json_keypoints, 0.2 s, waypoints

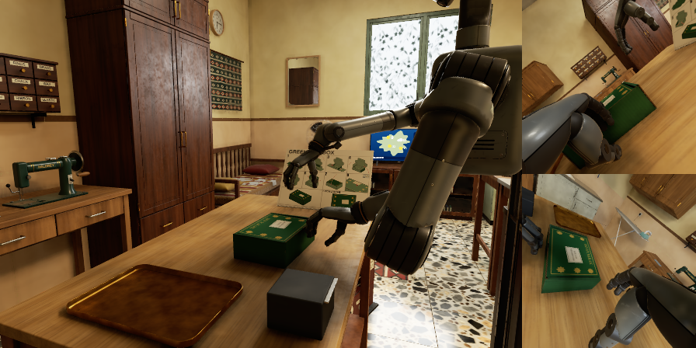R 529 -270 165, 2 2 -100, 73 69 2, 85, tips 17 -4 124, 28 98 125, 6 98 125, -17 98 121. L 396 -43 57, 47 -3 -88, -88 8 -47, 35, tips 17 -21 123, 26 -72 124, 6 -73 124, -15 -73 121. Camera 149 899 400, 42 -89 -15, -91 -42 -1
{"right": {"points": [527.0, -272.1, 285.4, 491.0, -306.1, 164.1, 567.1, -233.8, 166.8], "thumb": [16.5, -3.8, 124.0], "index": [28.2, 97.5, 124.9], "middle": [5.6, 98.0, 124.5], "ring": [-17.2, 97.7, 120.9]}, "left": {"points": [340.2, -39.2, 163.1, 371.9, -40.4, 44.1, 420.4, -45.0, 69.8], "thumb": [16.7, -21.1, 123.4], "index": [25.8, -72.3, 124.2], "middle": [5.6, -72.9, 124.4], "ring": [-14.9, -72.7, 121.3]}}

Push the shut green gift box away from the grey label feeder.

{"right": {"points": [526.9, -272.3, 285.1, 490.9, -306.0, 163.9, 566.8, -234.1, 166.5], "thumb": [16.4, -3.7, 124.0], "index": [28.4, 97.3, 125.2], "middle": [5.6, 97.8, 124.5], "ring": [-16.9, 98.2, 120.8]}, "left": {"points": [348.8, -38.2, 142.2, 384.8, -40.5, 24.5, 431.9, -44.8, 51.7], "thumb": [16.9, -20.9, 124.0], "index": [26.2, -72.3, 124.2], "middle": [5.6, -73.0, 124.4], "ring": [-14.4, -72.9, 121.3]}}
